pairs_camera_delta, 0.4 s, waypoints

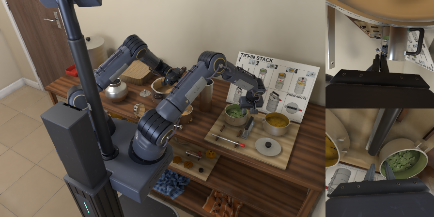R 456 17 1434, 7 52 85, -100 6 5, 28. L 142 -125 1451, 79 55 -26, 58 -54 61, 3. Base. Camera 1012, -7 -77 -63

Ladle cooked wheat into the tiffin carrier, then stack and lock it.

R: position x=+0 y=+0 z=+0 rotation rx=+0.4 ry=-0.4 rz=+0.1 grip=-28 | L: position x=+0 y=-1 z=-1 rotation rx=-0.4 ry=+0.1 rz=-0.2 grip=+40 | base forward=+0 left=+0 turn_left=+0.0
